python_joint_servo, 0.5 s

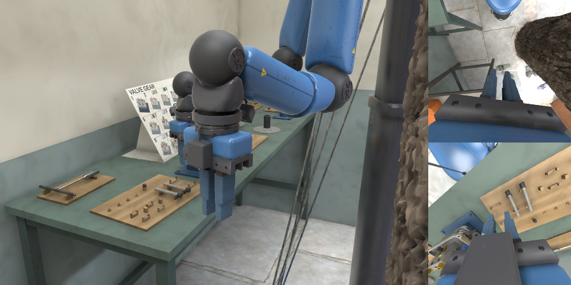R joints -27 8 80 0 -88 -113, 438 -31 103, 0 0 -100, 64 77 -1, 22. L joints 54 -1 112 0 -110 1, 277 491 219, 0 0 -100, -82 57 0, 17. Torso joints 845. Base. Camera 205 1003 484, 14 -94 -30, -99 -15 0
right.servo_j([-0.477, 0.141, 1.392, -0.003, -1.538, -1.967])
right.gripper.move(0.022)
left.servo_j([0.949, -0.026, 1.955, -0.002, -1.926, 0.009])
left.gripper.move(0.017)
torso.move(0.845)
base.move(0.000, 0.000, 0.000)

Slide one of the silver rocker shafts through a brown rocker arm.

right.servo_j([-0.588, 0.207, 1.135, 0.003, -1.336, -2.168])
left.servo_j([0.946, -0.027, 1.958, -0.006, -1.926, 0.012])
